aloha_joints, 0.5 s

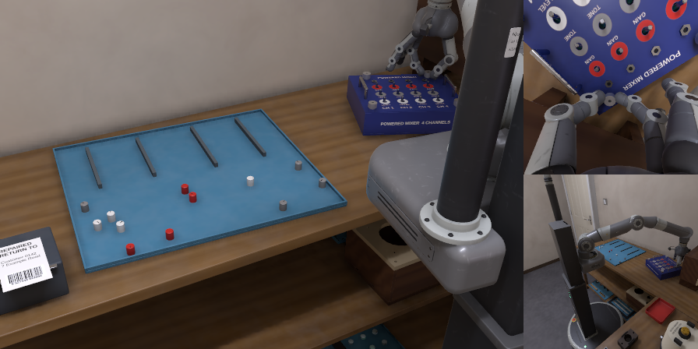R joints 23 68 -10 45 -12 81 -89, 731 -330 892, 0 2 -100, 82 57 1, 15, tips 0 -22 175, 30 94 176, 0 17 177, -30 95 176. Torso joints 788. Base. Camera -567 599 1549, 79 -28 -55, -33 -94 0
[0.398, 1.188, -0.170, 0.784, -0.215, 1.411, -1.548, 0.10, 0.000, -0.022, 0.175, 0.030, 0.094, 0.176, 0.000, 0.017, 0.177, -0.030, 0.095, 0.176, 0.788, 0.000, 0.000, 0.000]

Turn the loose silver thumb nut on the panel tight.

[0.400, 1.190, -0.170, 0.780, -0.217, 1.411, -1.553, 0.15, 0.000, -0.026, 0.174, 0.030, 0.098, 0.175, 0.000, 0.021, 0.177, -0.030, 0.099, 0.174, 0.788, 0.000, 0.000, 0.000]
